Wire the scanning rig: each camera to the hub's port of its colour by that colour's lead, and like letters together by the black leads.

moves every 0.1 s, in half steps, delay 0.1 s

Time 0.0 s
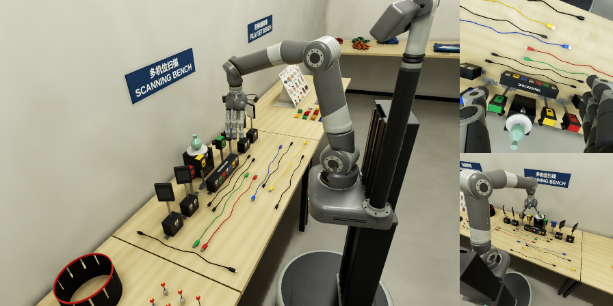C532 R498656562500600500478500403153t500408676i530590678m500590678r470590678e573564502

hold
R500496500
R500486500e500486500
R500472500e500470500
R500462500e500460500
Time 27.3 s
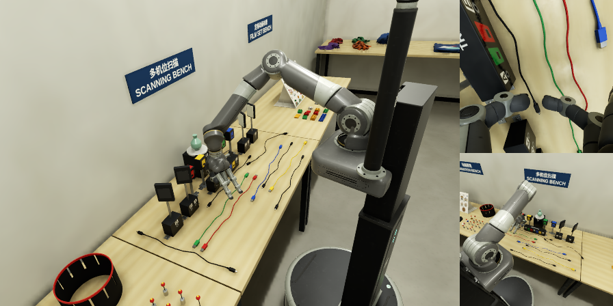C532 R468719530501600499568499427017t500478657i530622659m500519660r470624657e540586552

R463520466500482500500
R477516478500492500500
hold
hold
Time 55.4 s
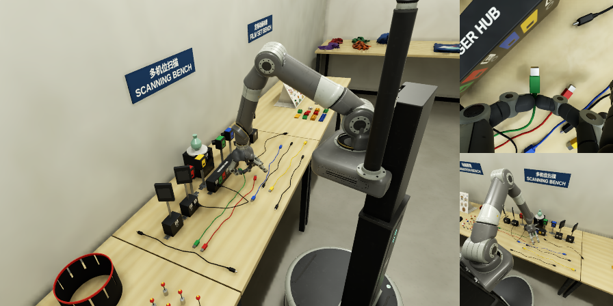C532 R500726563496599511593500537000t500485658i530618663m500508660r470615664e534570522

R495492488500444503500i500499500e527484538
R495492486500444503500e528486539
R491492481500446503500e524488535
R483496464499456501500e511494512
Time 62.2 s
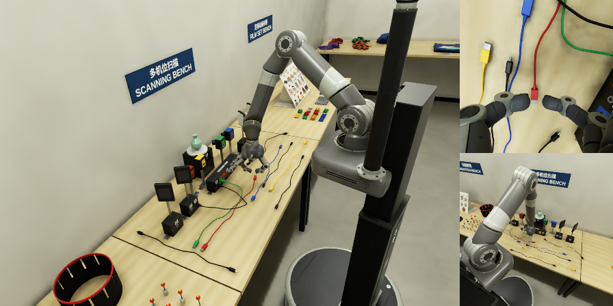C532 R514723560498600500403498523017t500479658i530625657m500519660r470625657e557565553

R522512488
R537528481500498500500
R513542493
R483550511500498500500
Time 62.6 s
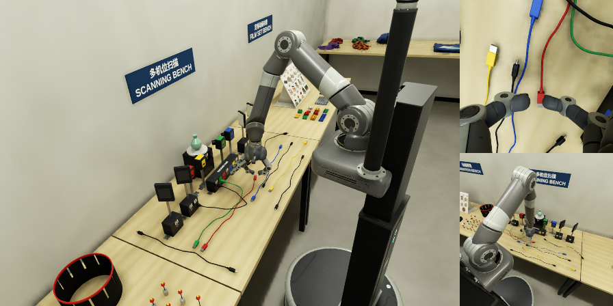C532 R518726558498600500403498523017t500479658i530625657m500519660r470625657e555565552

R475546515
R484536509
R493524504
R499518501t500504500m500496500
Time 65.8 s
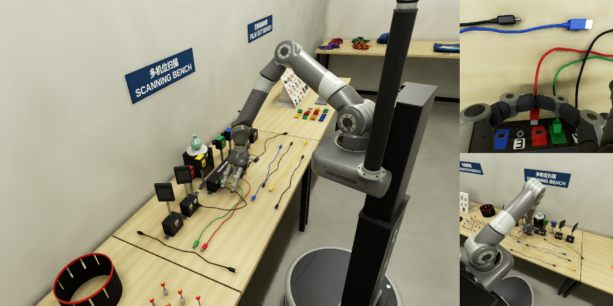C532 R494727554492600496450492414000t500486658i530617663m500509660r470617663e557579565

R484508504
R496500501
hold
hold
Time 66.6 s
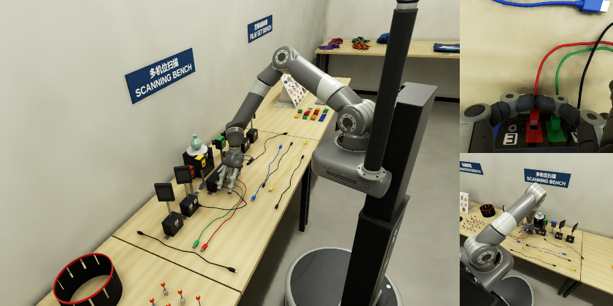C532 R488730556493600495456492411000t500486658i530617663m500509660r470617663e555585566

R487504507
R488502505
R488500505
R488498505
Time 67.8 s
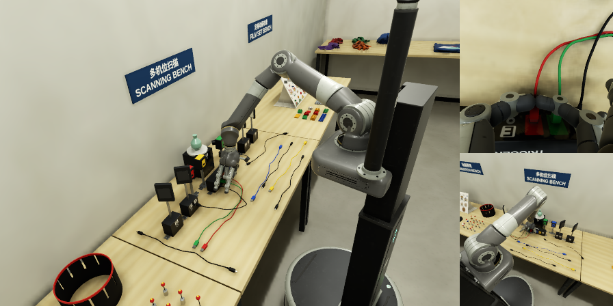C532 R483731558494600493458492409000t500486658i530613666m500507660r470614666e553589568

R456496508t500509495i500497502m500488493r500504497
R462498509
R464500506t500511495i500498501m500487493r500503497
Ri500497502m500487492
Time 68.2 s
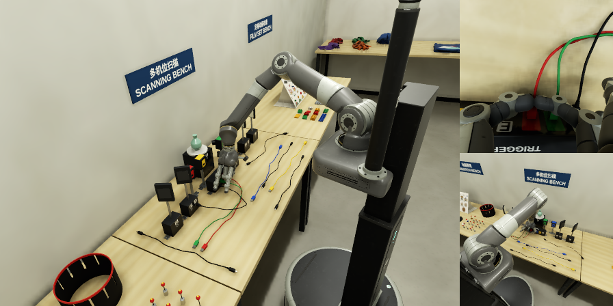C532 R481730558494599492461490408000t500485658i530609669m500506659r470612667e553591568

hold
R467500503t500512494i500497502m500486491r500505496
R477500496t500509496i500503498m500491494r500505496
R489500491t500503498i500513491m500500498r500513490
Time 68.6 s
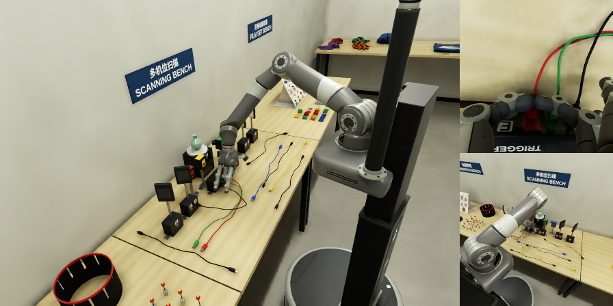C532 R481730558493599492461490408000t500485658i530606671m500506659r470609669e553590568

R490500490500496500500t500495500i500516489m500512501r500511492
Rt500494500i500514489m500514501
R490502495t500494500r500505495
Rm500505500r500506495
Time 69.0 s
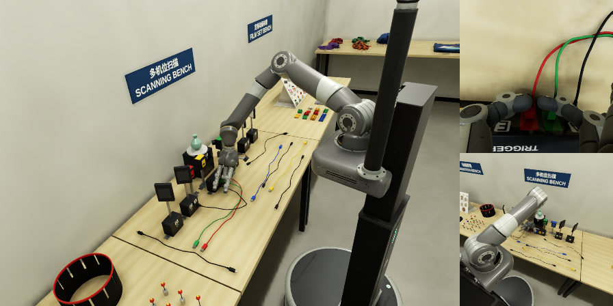C532 R481730557493599492462490408011t500480658i530621660m500514660r470619662e553589568

R493502501
R496498501500500500500m500502501
R504476502501508499500
R517452498500520497500
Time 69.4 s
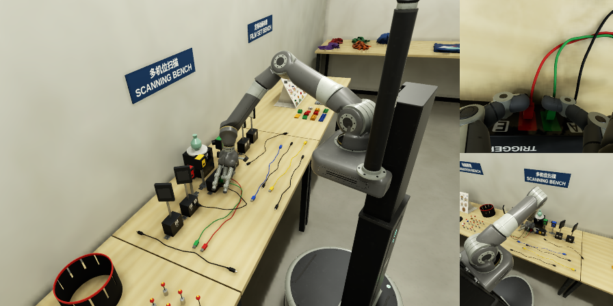C532 R481730557493599492462490408018t500478657i530624657m500518659r470625657e553589568

R536446494499538496500t500501500
R548452493499552496500e528438483
R550462495499558496500e526442481
R551470496497558494500t500501500
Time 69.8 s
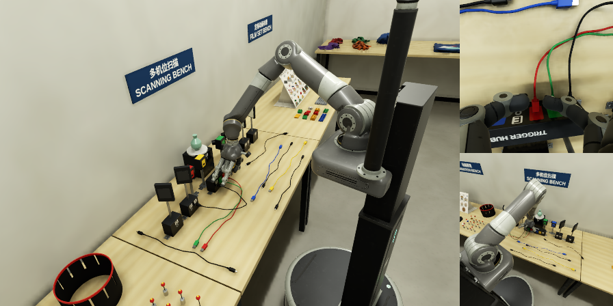C532 R488719556493600494438491422019t500478658i530624657m500519660r470625657e558577564

R551478496497558494500
R550486497497558494500
R551490496497558494500
R551494496496558496500
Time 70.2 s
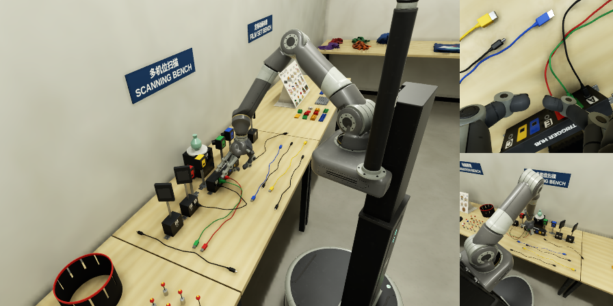C532 R499714556494600496410493458018t500478658i530624657m500519660r470625657e562566559

R552498498496556496500
R555502498496556496500
R557508496494558497500
R560514496494558497500
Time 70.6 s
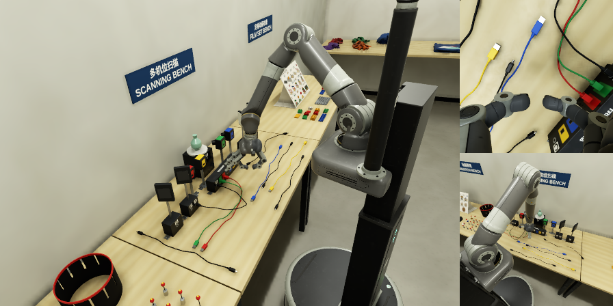C532 R511713555495600495400495502018t500479658i530624657m500519660r470625657e565560555

R561522498496554498500
R558528498496548498500
R544532497497532500500
R527530500500514500500
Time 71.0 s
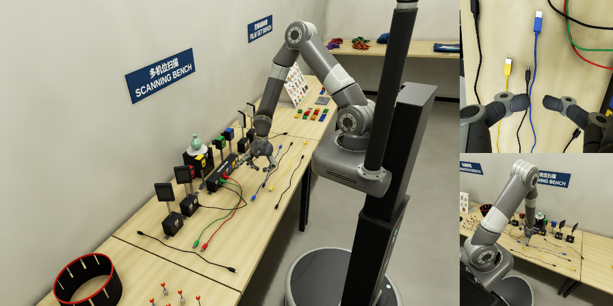C532 R524718554494600494410497543018t500479658i530624657m500519660r470625657e566558553

R513518499
R501504499499500499500
R500500500
R501500501500500500500
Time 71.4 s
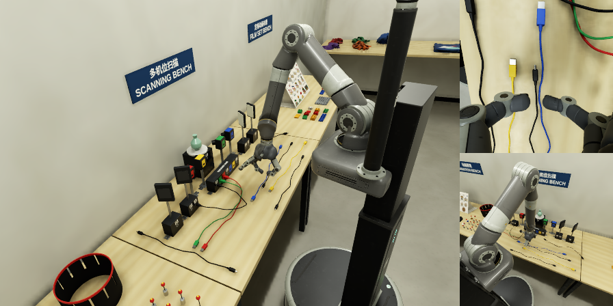C532 R528722554493600494413497549018t500479658i530624657m500519660r470625657e564560554

hold
hold
R496514493504496499500t500497500m500503500
R492530486507494499500
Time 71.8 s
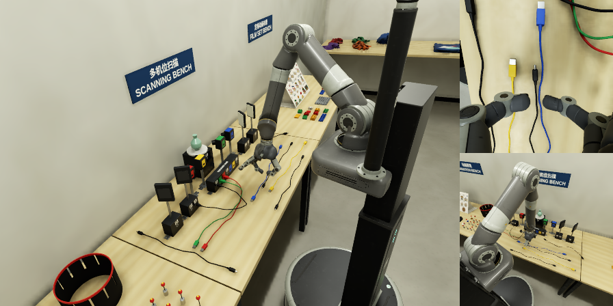C532 R528722554493600494413497549018t500479658i530624657m500519660r470625657e564560554

R488536481507494499500
R489534483509494497500
R492532486509494497500
R491532484507494499500
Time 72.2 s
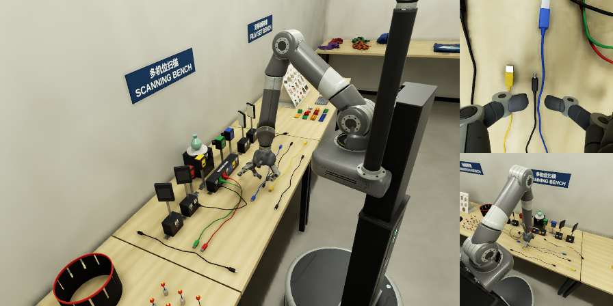C532 R526730551495600499411496545023t500476658i530624657m500522660r470625657e551564546

R493530490506496500500
R500526497
R503514500
Rt500499501
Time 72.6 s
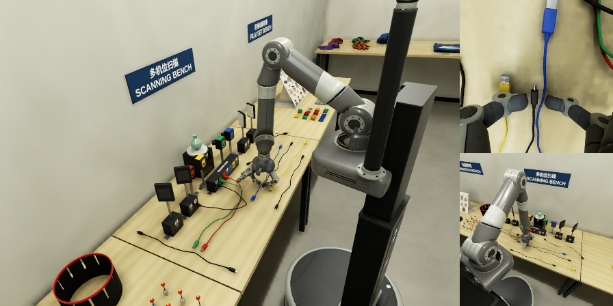C532 R525736548495600502410495542023t500476657i530624657m500522660r470625657e542570540

Rt500506501m500495500
hold
Rt500505501m500495500
Rt500504500m500495500
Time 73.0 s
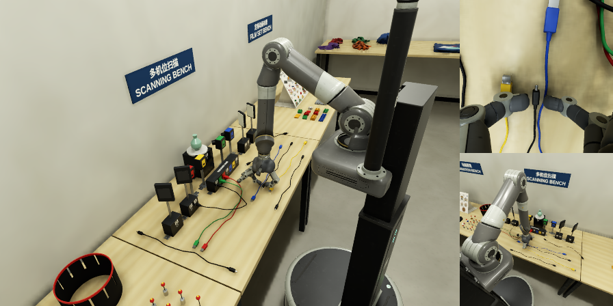C532 R525736548496600502410496542017t500479657i530624657m500519660r470625657e542570540

Rt500503500m500495500
Rt500503500m500495500
R499506501t500504501m500495500
Rm500495500
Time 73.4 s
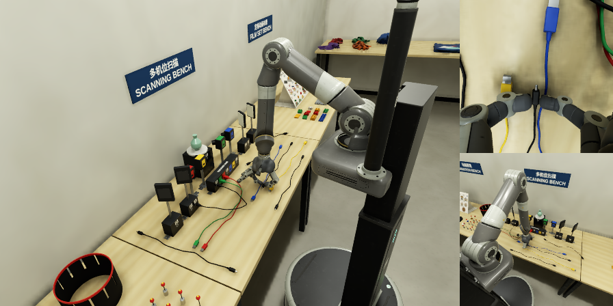C532 R525736548496600502409496542008t500482657i530624657m500513660r470625657e542570540

Rt500504500m500495500
Rt500502498i500499501m500495497r500499501
R497500500t500503498i500496503r500497502
R500490500i500495505r500496503
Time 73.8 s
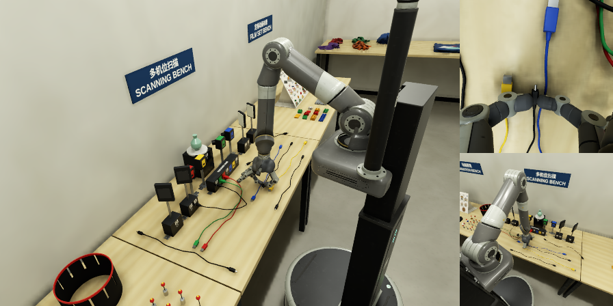C532 R525736548496600502409495542005t500483658i530624657m500511661r470625657e542570540

R488482505i500495505r500496503
R468482516t500505498i500494504m500494497r500494505
R454496524t500505497i500498501m500493496
R447512525t500506497i500498501m500492496r500494505
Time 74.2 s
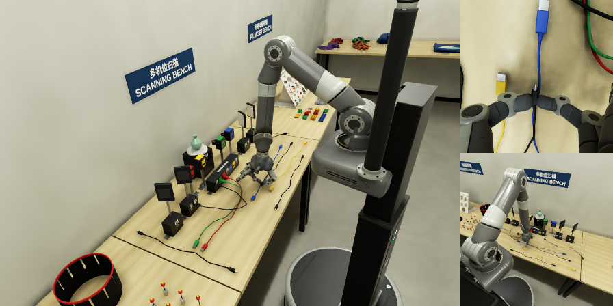C532 R522733550495600502410495542005t500483658i530618663m500511660r470620661e544568541

R460520518i500497502m500491495r500495503
R481514509t500507497i500496503m500490495r500496503
R496508501t500505497i500499501m500492495r500499501
R499506501500500500500t500500498i500504497m500500497r500505496
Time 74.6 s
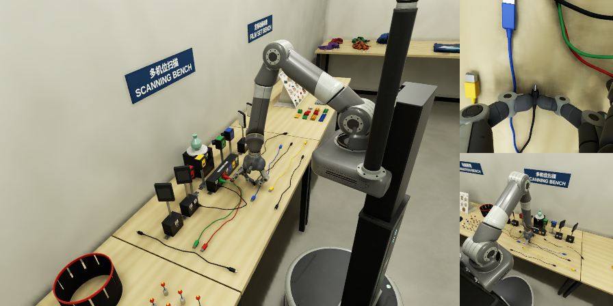C532 R514736554495600502410495542005t500483658i530613666m500511660r470613666e543572544

Rt500494500i500510493m500508499r500510492
Rt500492500i500511491m500511500r500511491
R499500499t500492501i500510491m500511502
Rt500496500i500509492m500506501
